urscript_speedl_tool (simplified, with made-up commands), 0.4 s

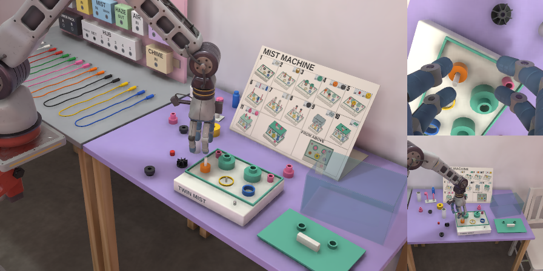R 13 756 1174, -2 100 -2, 18 2 98, 45, tips 19 -31 147, 18 30 147, -18 30 146, -18 -30 146. Base. Camera 1634, 1 53 85, 100 -3 0

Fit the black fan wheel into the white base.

speedl(in_tool([0.051, 0.017, 0.020, 0.00, 0.01, 1.61]), a=5)
rq_move(163)
set_thumb([0.000, 0.000, 0.000])
set_index([0.000, 0.000, 0.000])
set_middle([0.000, 0.000, 0.000])
set_ring([0.000, 0.000, 0.000])
set_base([0.000, 0.000, 0.000])
